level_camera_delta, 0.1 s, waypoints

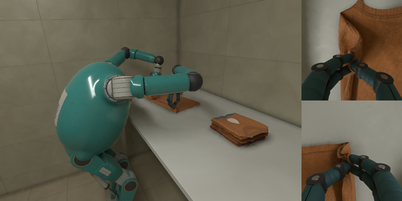R 125 445 1096, -16 98 -10, -83 -19 -52, 0, tips 0 -9 145, 12 2 147, -12 3 147. L 8 409 1352, -20 97 -12, 83 24 51, 0, tips 0 5 146, 12 -6 148, -12 -5 147. Base. Camera 490, -2 34 94, 100 5 0

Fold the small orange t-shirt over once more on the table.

R503501501500500501500t500525485i500480489m500479489 L507505504502500496500t500474484i500522487m500522488 B500500500
